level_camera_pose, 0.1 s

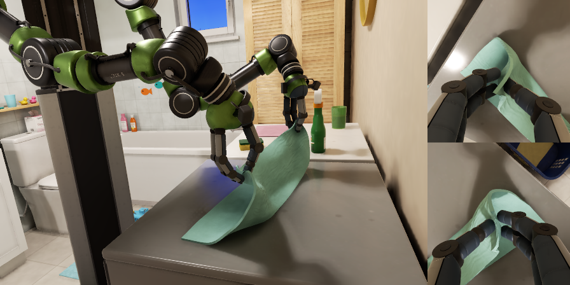R 32 199 539, 9 99 -7, -92 5 -38, 2, tips 0 -12 146, 12 7 147, -12 8 148. L 230 198 896, 0 100 -2, 24 -2 -97, 0, tips 0 9 146, 12 -6 148, -12 -6 147. Camera 1191, -2 25 97, 100 9 0
R508550385509599493408505462002t500500500i500500500m500500500 L558550474500600498524498403000t500500500i500500500m500500500

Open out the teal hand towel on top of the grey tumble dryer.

R518537380518597486409511459000t500510496i500493497m500491496 L566537470500600499526499403000t500490496i500509496m500507497
